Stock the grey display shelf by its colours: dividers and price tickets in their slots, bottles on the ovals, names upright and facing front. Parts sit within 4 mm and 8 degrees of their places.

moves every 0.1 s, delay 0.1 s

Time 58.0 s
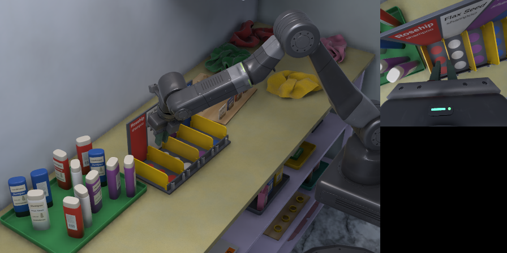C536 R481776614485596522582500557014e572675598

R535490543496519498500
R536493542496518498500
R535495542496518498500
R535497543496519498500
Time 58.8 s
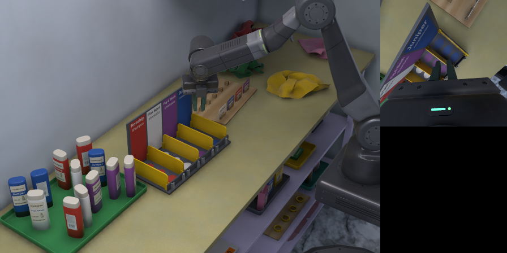C536 R511773652500599513600500504014e585666617

R529506545496519501500
R527509546496519501500
R526513546496518500500
R523519541496517500500
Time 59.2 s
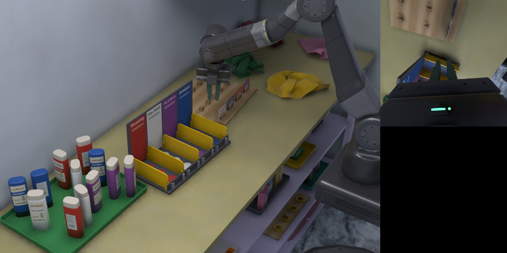C536 R523776672501600506597500475014e587667628

R518527534497517501500
R513529523498514502500
R507524511498510501500
R503514503499506501500
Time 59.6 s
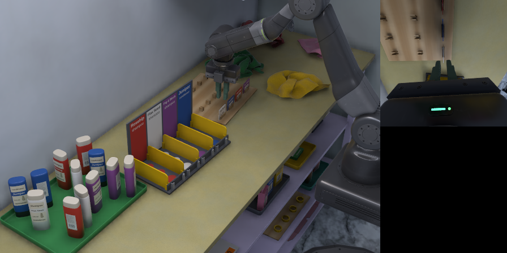C536 R530788686500600501589500454014e583672637

R501506500
hold
hold
hold
